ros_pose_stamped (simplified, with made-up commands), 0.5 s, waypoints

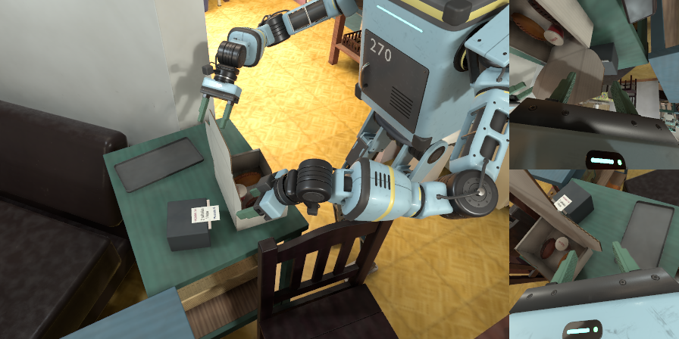R 600 -149 185, 54 46 -70, 65 -76 1, 65. L 627 183 182, 46 -53 -71, 76 64 1, 65. Base. Camera 837 669 856, -29 -63 -72, -91 42 0
right_pose: {position: {x: 0.6002, y: -0.1487, z: 0.1848}, orientation: {x: -0.866, y: -0.319, z: -0.361, w: 0.130}}
right_gripper: {position: 0.0649}
left_pose: {position: {x: 0.6270, y: 0.1831, z: 0.1824}, orientation: {x: 0.392, y: 0.838, z: -0.156, w: 0.347}}
left_gripper: {position: 0.0650}
base: {forward: 0.0000, left: 0.0000, turn_left: 0.000}

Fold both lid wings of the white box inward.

right_pose: {position: {x: 0.6156, y: -0.1270, z: 0.1584}, orientation: {x: -0.871, y: -0.308, z: -0.362, w: 0.126}}
right_gripper: {position: 0.0409}
left_pose: {position: {x: 0.6439, y: 0.1593, z: 0.1586}, orientation: {x: 0.381, y: 0.843, z: -0.152, w: 0.349}}
left_gripper: {position: 0.0412}
